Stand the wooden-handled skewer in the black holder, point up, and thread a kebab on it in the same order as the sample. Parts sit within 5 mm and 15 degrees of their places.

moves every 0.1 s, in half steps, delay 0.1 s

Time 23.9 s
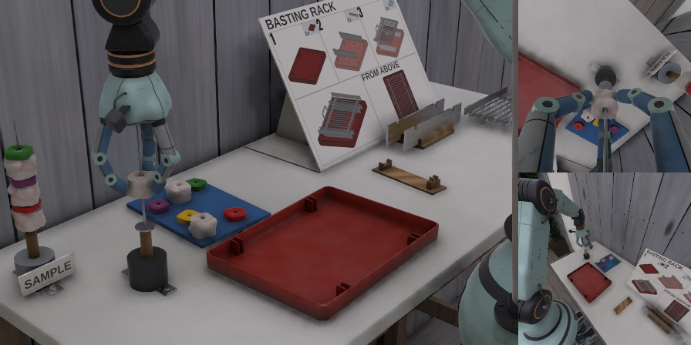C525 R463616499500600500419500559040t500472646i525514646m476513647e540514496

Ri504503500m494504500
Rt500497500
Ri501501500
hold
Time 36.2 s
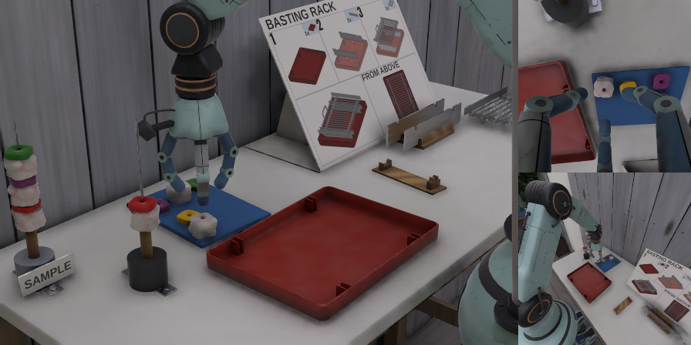C525 R480635531500600500485500599053t500465646i530517646m470518646e542516510

hold
hold
R501510498
R501522498
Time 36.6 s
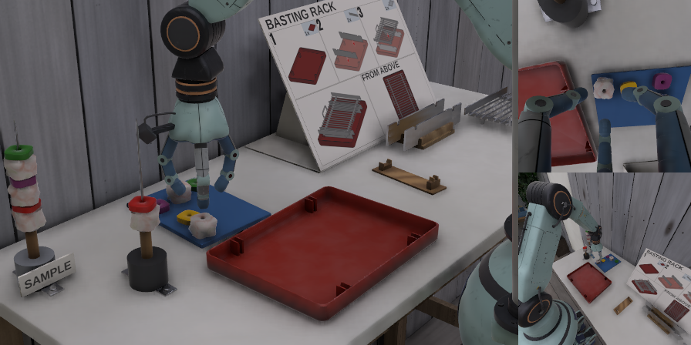C525 R480636531500600500485500599053t500465646i530517646m470518646e542516510

R498534499
R500542500
R500538500
R501532498
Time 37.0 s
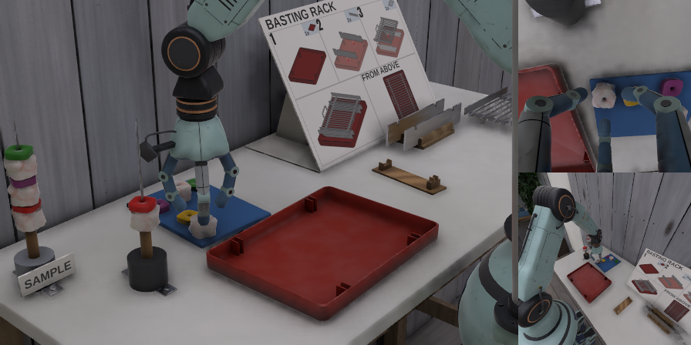C525 R480644531500600500485500599053t500465646i530517646m470518646e538520511

R500524500
R500516500
R500510500
hold
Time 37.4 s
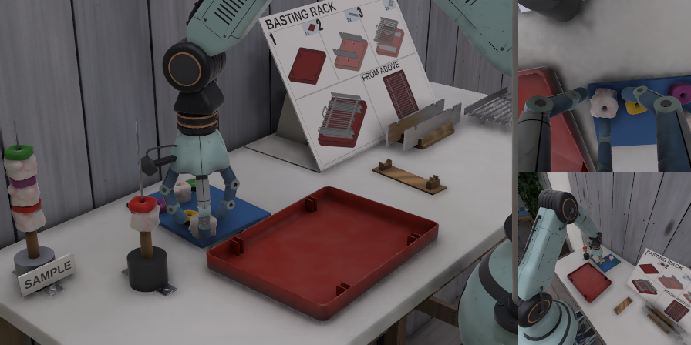C525 R480648531500600500485500599053t500465646i530517646m470518646e536522512

hold
Rt500505500i495497500m504497500
Rt500511500i490494500m509494500
Rt500511500i490494500m509494500
Rt500504500i497498500m503498500
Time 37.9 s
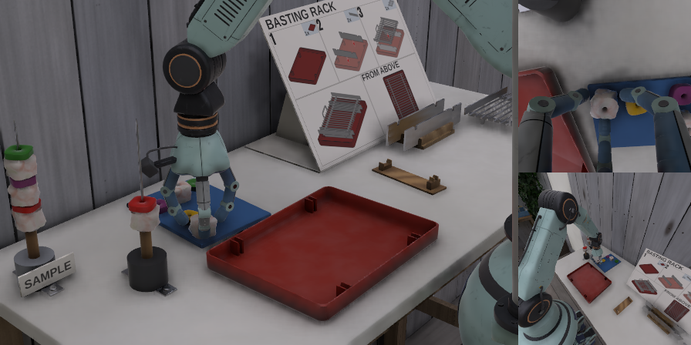C525 R480648531500600500485500599040t500473646i524514647m476514646e536522512

Rt500502499i496498498m503498499
Rt500504498i494496497m506497498
Rm506497497
Rt500506498i493496497m507496497
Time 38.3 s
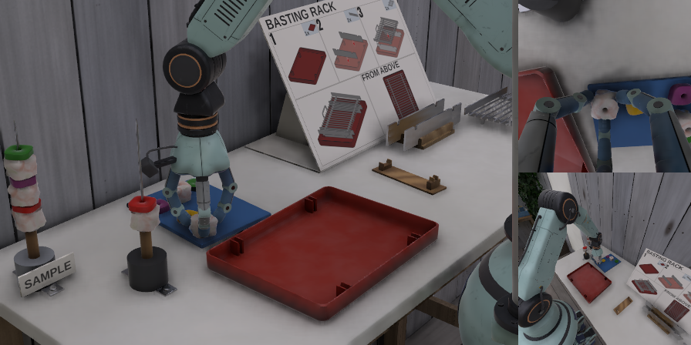C525 R480648531500600500485500599036t500474646i522513646m478513646e536522512

Ri492496497
Rt500506498
hold
R500496500
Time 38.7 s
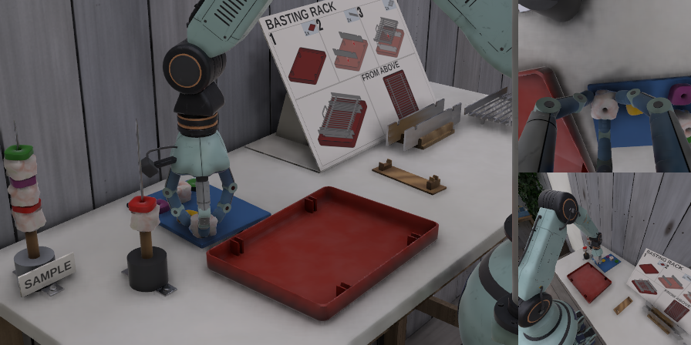C525 R480648531500600500485500599035t500475646i522513646m478512646e536522512

R500484500
R500470500
R500448500500498500500
R499426497498494499500
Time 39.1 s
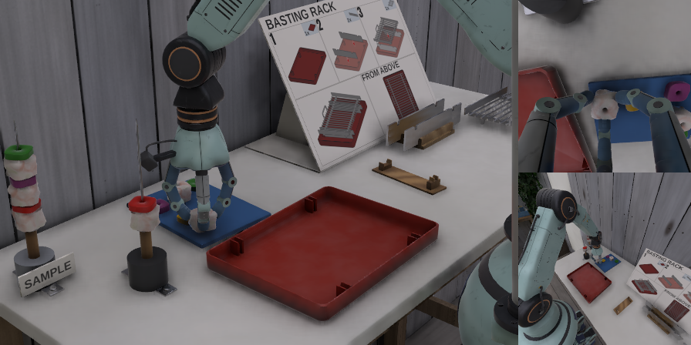C525 R480644531500600500485500599035t500475646i522513646m478512646e539519511

R496408494498484499500
R493400490500474500500t500506498i493495498m507496498
R492396489500466500500
R493398488501464498500i492495497
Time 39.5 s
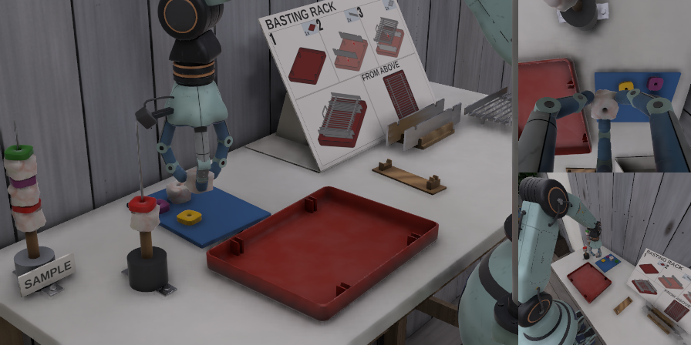C525 R479623529499600500470500595035t500475646i522513646m478512646e548510507

R491398487501462498500
R489400486498462499500
R487402481498464499500
R482408472500464500500
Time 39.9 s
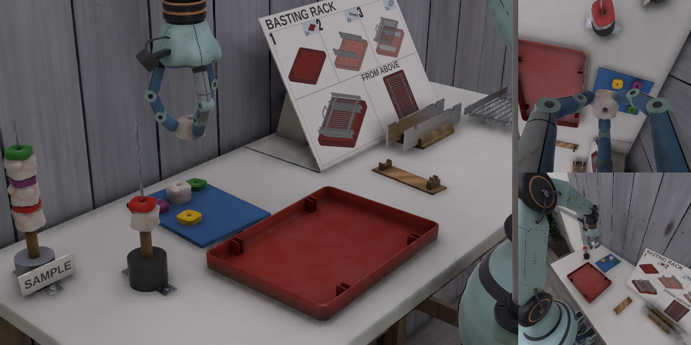C525 R477600526499600500444500583035t500475646i522512646m478512646e555505503

R468418454500464500500
R458434438499466497500
R454456432499472497500
R458476434500480500500
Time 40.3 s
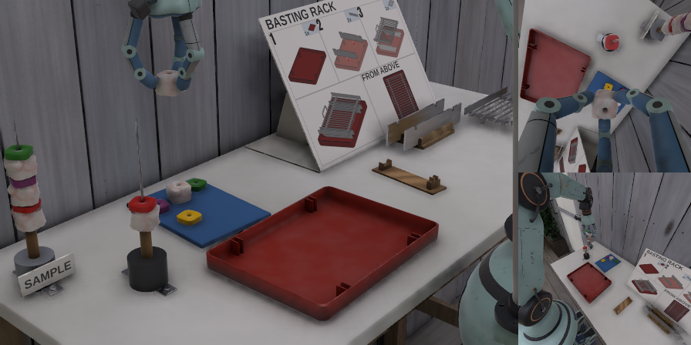C525 R470584515500600500424500566035t500475646i522512646m478512646e552506499

R468490450499488502500
R480498468500494500500
R490500484
hold
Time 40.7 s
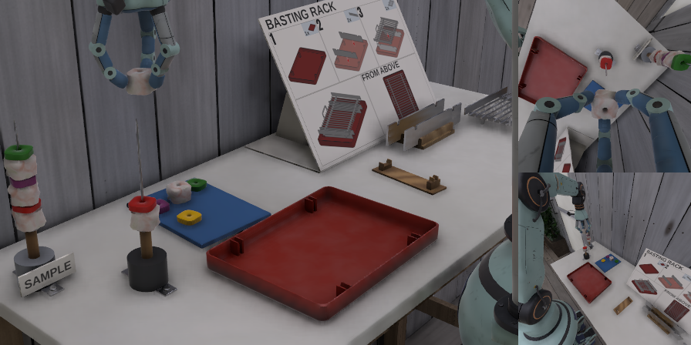C525 R463582506500600501419500559034t500475646i522512646m478512646e549508496

R500500500497500501500
hold
hold
R498508490
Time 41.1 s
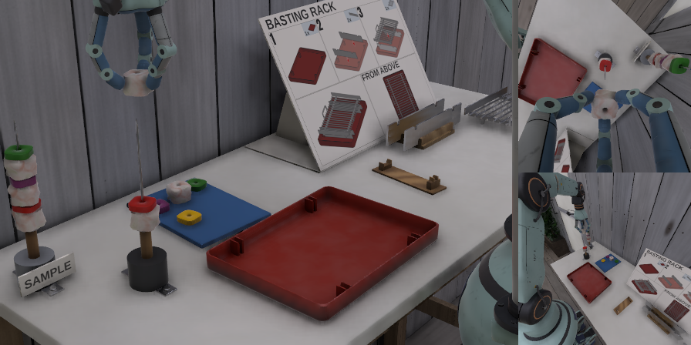C525 R463582505500600499419500559034t500475646i522512646m478512646e549508496

R497516479
R498522472
R499526473
R499528484
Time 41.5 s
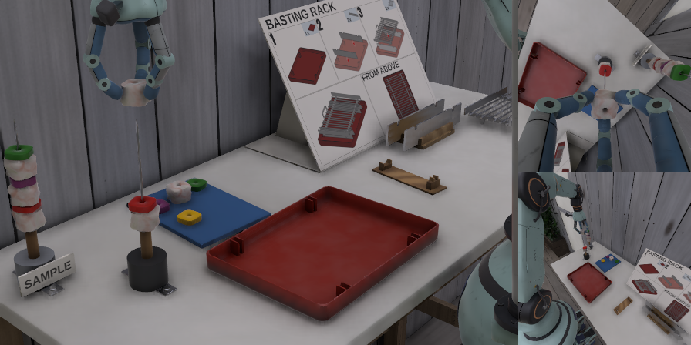C525 R463586501500600499419500559034t500475646i522512646m478512646e548508495

R501530494
R500538500
R500548500
R500564500
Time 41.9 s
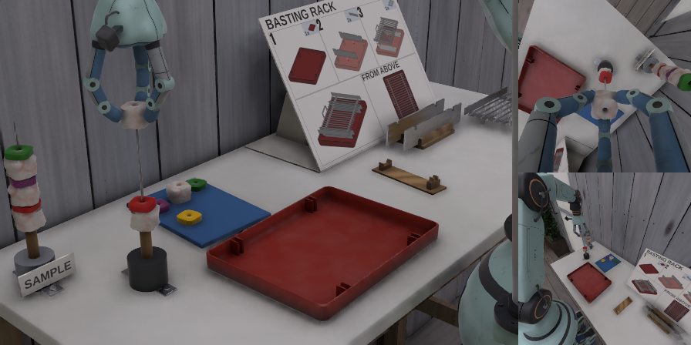C525 R463593499500600499419500559034t500475646i522512646m478512646e546509495

R500574500
R500574500
R500568500
R500552500
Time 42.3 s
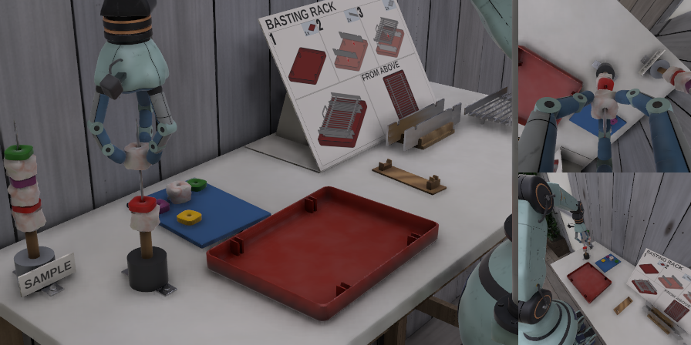C525 R463609499500600499419501559034t500475646i522512646m478512646e542513495

R500536500
R500516500
hold
hold
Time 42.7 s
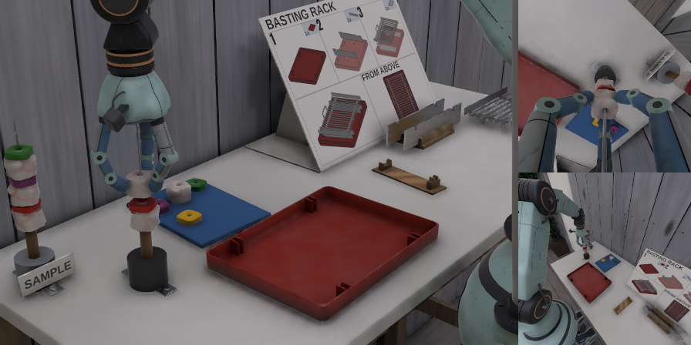C525 R462616499500600499419500559034t500475646i522512646m478512646e540514496

hold
Rt500503499i496497499m504498499
Rt500499500i499500500m501500500
Rt500498500i502501500m498501500
Rt500496500i503502500m496502500
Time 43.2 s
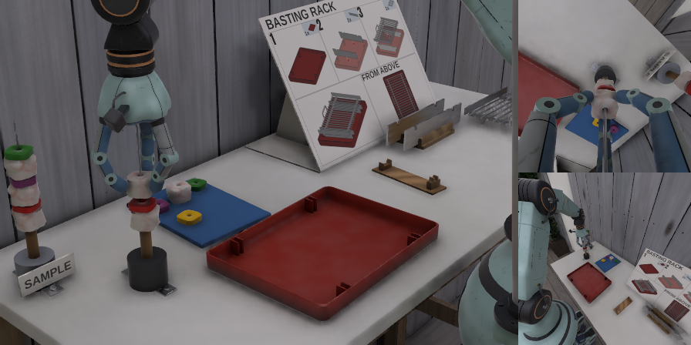C525 R463616499500600499419500559036t500474646i523513647m477513647e540514496

Rt500493500i507504500m493504500
hold
Rt500496500
Ri501501500
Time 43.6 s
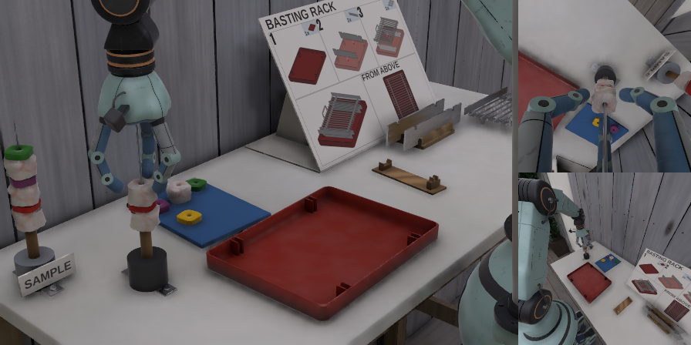C525 R463616499500600499419500559051t500467646i529516647m471516647e540514496

hold
hold
R500486500
R501472503t500505500i496498500m504498500
R501456512t500503500i495497499m504498499
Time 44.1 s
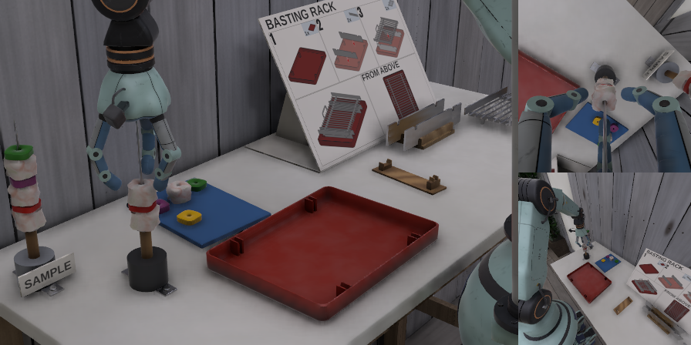C525 R463613499500600499419500559051t500467646i529517647m471517647e541513496

R502448529t500503500i497498500m504498500
R504464562t500503499i496498499m504498499
R506486591500496500500t500500501i499500500m499500500
R500504604500490500500t500503499i495497499m504498499
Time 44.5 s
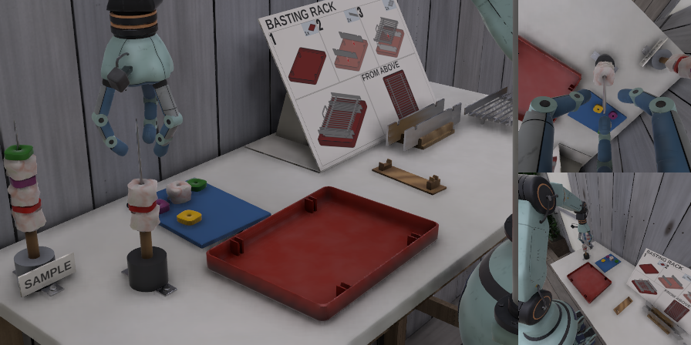C525 R464605512500600499419500558042t500471646i524514646m475514646e544512500

R494516603502486501500t500500501i501500500m500500501
R490522601503484499500
R488528600503482499500
R488542592500482500500
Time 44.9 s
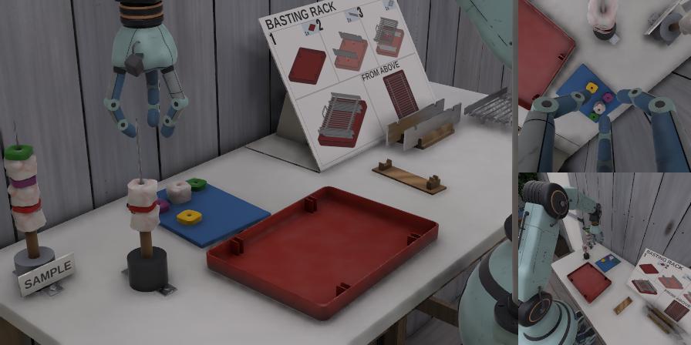C525 R462609534500600500412500548042t500471647i525514646m475514647e539518509

R490560583500482500500
R491578562502486501500
R492590545502490501500
R494586526
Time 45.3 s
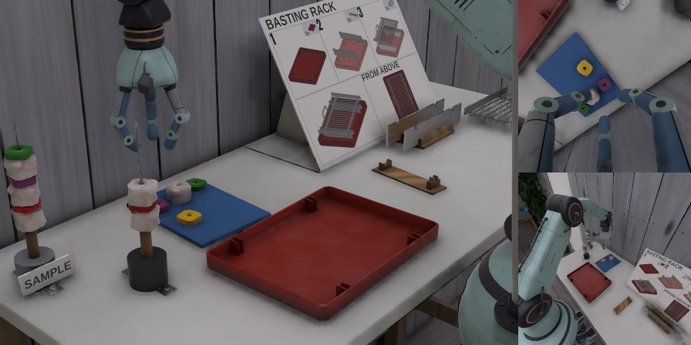C525 R460626549501600499407501538042t500471647i525514646m475514647e532528518

R498574514501498503500
R498556508501498503500
R499536506502498501500
R499518502
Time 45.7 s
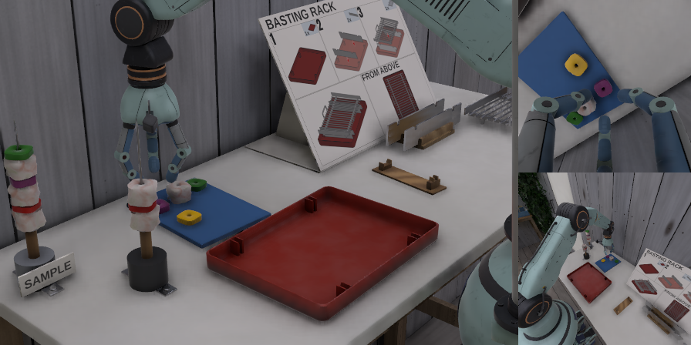C525 R459638552500600500407500536042t500471647i525514646m475514647e529534520

hold
R500500500
hold
R500502500
R503510499
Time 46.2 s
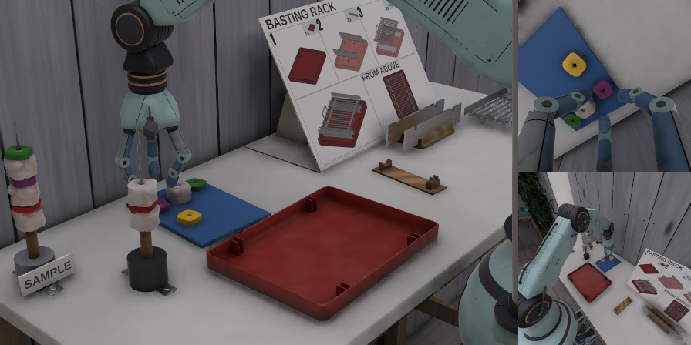C525 R459639552500600500407500536042t500471647i525514646m475514647e529535520

R504520500
R504530500
R503540499
R500538500
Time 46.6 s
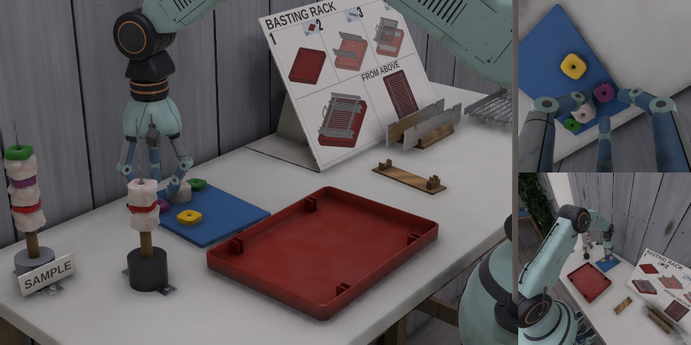C525 R460644552500600500407500536042t500471647i525514646m475514647e527537521

R500530500
R500522500
R500516500
R502510501
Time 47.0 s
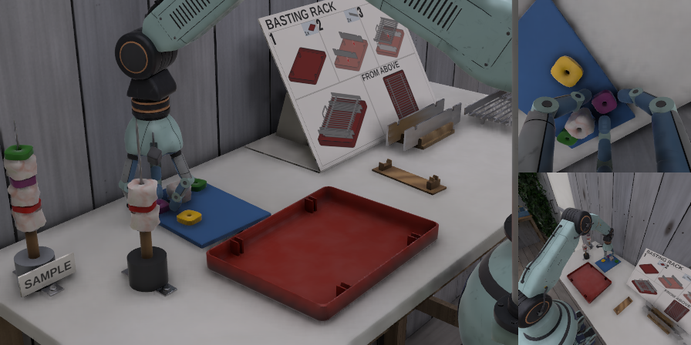C525 R460650552500600500407500536042t500471647i525514646m475514647e526540522

hold
R501504498t500500499m499500500
Rt500506499i495498500m505497500
Rt500507500i490495500m509494500
Rt500502499i498499499m503498499
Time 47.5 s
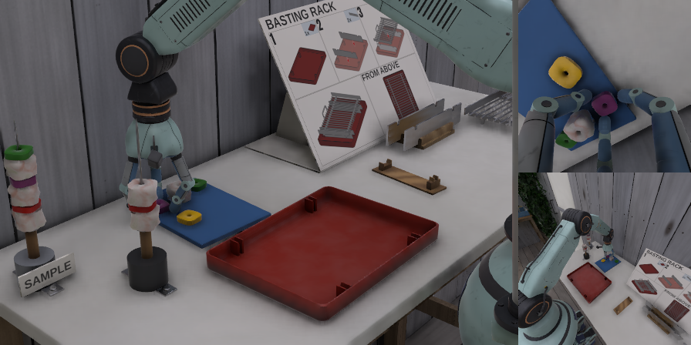C525 R460651552500600501407500536037t500474646i523513646m477514647e526540522

Rt500505498i494497497m507496497
Rt500507497i493496496m508495496
Ri493496498
Rt500505499m507496498
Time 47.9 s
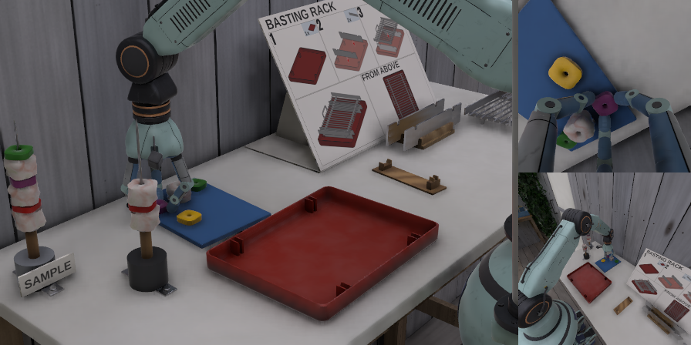C525 R460651552500600500407500536030t500477646i520512645m480512646e526540522

hold
hold
R500488500
R500470500
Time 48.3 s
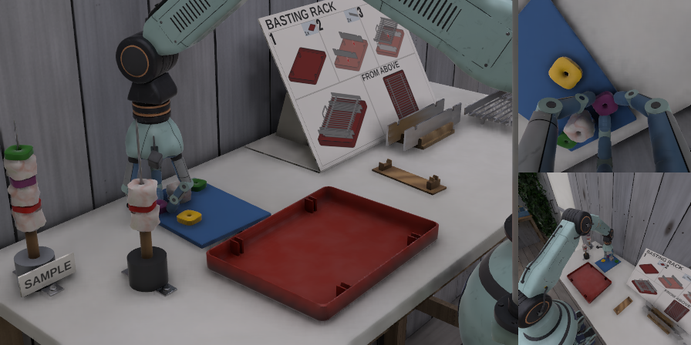C525 R460651552500600500407500536030t500477646i520512646m480512646e526539521

R501444498
R499422493500502500500i496497498m505496498
R500408476498506499500t500503498i497498498m504497498
R503404460498508499500t500504498
